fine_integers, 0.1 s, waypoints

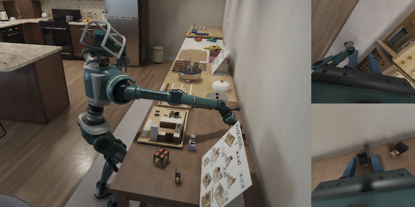R 653 -648 47, 48 -51 -71, -74 -68 -1, 41. L 350 361 188, 0 1 -100, 95 -32 -1, 30. Base. Camera -499 -1367 855, 51 73 -46, 83 -56 1
65302,-64772,4660,24371,-10745,10034,4147,35031,36120,18784,-25430,-18198,-67,2988,0,0,0

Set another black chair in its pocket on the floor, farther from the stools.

65351,-64821,4705,24327,-10677,9988,4147,35051,36132,18752,-25424,-18261,-48,2988,-9,3,0
